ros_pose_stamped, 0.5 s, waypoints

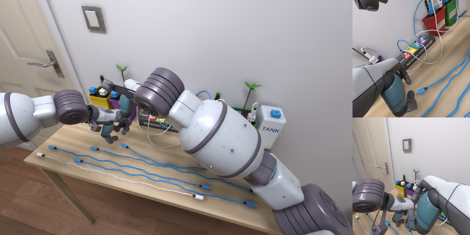R 704 255 237, -5 56 -83, 94 31 15, 13, tips 24 35 133, 26 81 135, 8 54 93. L 746 321 51, 0 0 -100, -95 30 0, 10, tips 24 -36 133, 26 -80 135, 9 -54 93. Base. Camera 334 -27 578, 74 18 -65, 25 -97 2
right_pose: {position: {x: 0.7044, y: 0.2549, z: 0.2372}, orientation: {x: -0.541, y: -0.787, z: -0.228, w: 0.188}}
right_gripper: {position: 0.0127}
right_thumb: {thumb_x: 0.0243, thumb_y: 0.0348, thumb_z: 0.1331}
right_index: {index_x: 0.0262, index_y: 0.0815, index_z: 0.1352}
right_middle: {middle_x: 0.0084, middle_y: 0.0543, middle_z: 0.0928}
left_pose: {position: {x: 0.7456, y: 0.3210, z: 0.0508}, orientation: {x: -0.590, y: 0.808, z: 0.001, w: 0.001}}
left_gripper: {position: 0.0103}
left_thumb: {thumb_x: 0.0238, thumb_y: -0.0364, thumb_z: 0.1329}
left_index: {index_x: 0.0261, index_y: -0.0800, index_z: 0.1353}
left_middle: {middle_x: 0.0086, middle_y: -0.0541, middle_z: 0.0926}
base: {forward: 0.0000, left: 0.0000, turn_left: 0.000}

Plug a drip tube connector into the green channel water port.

right_pose: {position: {x: 0.7043, y: 0.2637, z: 0.2388}, orientation: {x: -0.540, y: -0.785, z: -0.234, w: 0.194}}
right_gripper: {position: 0.0125}
right_thumb: {thumb_x: 0.0243, thumb_y: 0.0355, thumb_z: 0.1324}
right_index: {index_x: 0.0262, index_y: 0.0816, index_z: 0.1353}
right_middle: {middle_x: 0.0086, middle_y: 0.0543, middle_z: 0.0927}
left_pose: {position: {x: 0.7447, y: 0.3203, z: 0.0386}, orientation: {x: -0.590, y: 0.808, z: 0.001, w: 0.000}}
left_gripper: {position: 0.0106}
left_thumb: {thumb_x: 0.0238, thumb_y: -0.0360, thumb_z: 0.1328}
left_index: {index_x: 0.0260, index_y: -0.0804, index_z: 0.1353}
left_middle: {middle_x: 0.0086, middle_y: -0.0541, middle_z: 0.0927}
